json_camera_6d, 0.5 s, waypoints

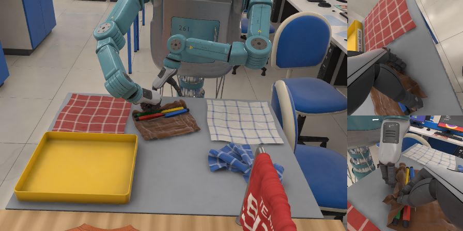R -94 -31 1181, -15 42 90, 98 -3 17, 0, tips 13 38 125, 18 49 125, 4 48 126. L -20 -63 1251, 32 78 54, 87 -47 16, 86, tips 15 4 124, 21 -97 125, 4 -98 126. Base. Camera 685, 5 -83 -56
{"right": {"position": [-0.094, -0.031, 1.181], "rotation": [-0.101, -0.906, 0.410, 0.984, -0.031, 0.174], "gripper": 0.000, "thumb": [0.013, 0.038, 0.125], "index": [0.018, 0.049, 0.125], "middle": [0.004, 0.048, 0.126]}, "left": {"position": [-0.020, -0.063, 1.251], "rotation": [-0.384, -0.418, 0.823, 0.866, -0.473, 0.163], "gripper": 0.086, "thumb": [0.015, 0.004, 0.124], "index": [0.021, -0.097, 0.125], "middle": [0.004, -0.098, 0.126]}, "base": [0.000, 0.000, 0.000]}

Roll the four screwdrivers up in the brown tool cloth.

{"right": {"position": [-0.094, -0.031, 1.181], "rotation": [-0.102, -0.906, 0.410, 0.984, -0.031, 0.175], "gripper": 0.000, "thumb": [0.016, 0.058, 0.118], "index": [0.019, 0.037, 0.120], "middle": [0.005, 0.042, 0.123]}, "left": {"position": [0.001, -0.066, 1.257], "rotation": [-0.383, -0.419, 0.823, 0.866, -0.472, 0.163], "gripper": 0.086, "thumb": [0.015, 0.004, 0.125], "index": [0.021, -0.098, 0.125], "middle": [0.004, -0.098, 0.126]}, "base": [0.000, 0.001, 0.000]}
